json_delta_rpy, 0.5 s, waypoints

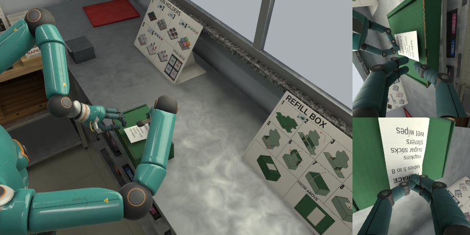R 610 -31 97, 6 51 -86, 4 86 51, 0, tips 0 1 143, 12 6 147, -12 6 147. L 490 7 137, 71 -6 -70, -67 24 -70, 9, tips 0 13 144, 12 -13 146, -12 -12 146. Base. Camera 261 -739 948, 37 59 -72, 84 -54 0

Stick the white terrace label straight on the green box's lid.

{"right": {"position": {"x": 1.0, "y": -2.0, "z": -10.0}, "rotation": {"roll": -0.9, "pitch": 0.1, "yaw": -0.3}, "thumb": {"thumb_x": 0.0, "thumb_y": -0.2, "thumb_z": 1.3}, "index": {"index_x": 0.0, "index_y": -6.1, "index_z": -1.7}, "middle": {"middle_x": 0.0, "middle_y": -4.9, "middle_z": -1.3}}, "left": {"position": {"x": 31.9, "y": 37.1, "z": -7.2}, "rotation": {"roll": 4.6, "pitch": 15.0, "yaw": -32.9}, "grip": 0.00, "thumb": {"thumb_x": 0.0, "thumb_y": -6.2, "thumb_z": 0.9}, "index": {"index_x": 0.0, "index_y": 7.8, "index_z": 0.8}, "middle": {"middle_x": 0.0, "middle_y": 7.5, "middle_z": 0.4}}, "base": {"forward": -0.1, "left": 0.2, "turn_left": 0.0}}
